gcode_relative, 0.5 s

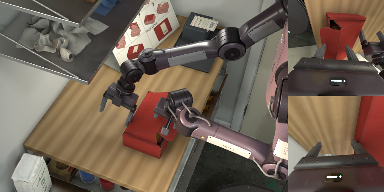R 637 31 894, 23 31 -92, -97 15 -19, 100. L 432 42 967, 26 -28 -92, 95 -8 29, 65. Base. Camera 206 915 2135, 22 -62 -76, -94 -33 0

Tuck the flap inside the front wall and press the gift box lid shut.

T1 G91 G1 X0.0 Y0.0 Z0.0 A0.0 B0.0 C0.0 S100.0
T2 G91 G1 X11.3 Y-0.4 Z-16.4 A0.2 B-0.7 C0.0 S59.5
